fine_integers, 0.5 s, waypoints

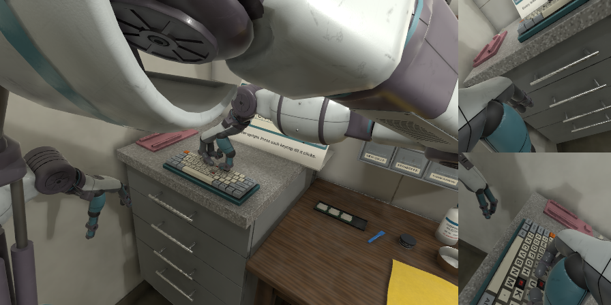R 501 -48 903, -4 -12 -99, 33 93 -13, 9, tips 24 37 133, 26 78 134, 9 54 92. L 291 200 781, 2 2 -100, -100 1 -2, 119, tips 22 14 152, 30 -130 154, 6 -130 154. Base. Camera -162 -305 1332, 84 28 -47, 35 -93 7
50058,-4797,90270,-5273,-30686,1971,884,2397,3719,13320,2635,7837,13370,893,5448,9214,29112,19999,78150,-21874,22193,36,11900,2151,1376,15187,2990,-12961,15359,581,-13013,15448,0,0,0

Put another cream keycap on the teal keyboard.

55858,-942,92837,-6971,-30013,1237,1370,2397,3418,13320,2565,8215,13568,893,5451,9229,29220,19974,78234,-21864,22184,26,11900,2138,1350,15194,2993,-12958,15361,575,-13009,15449,1,-7,0
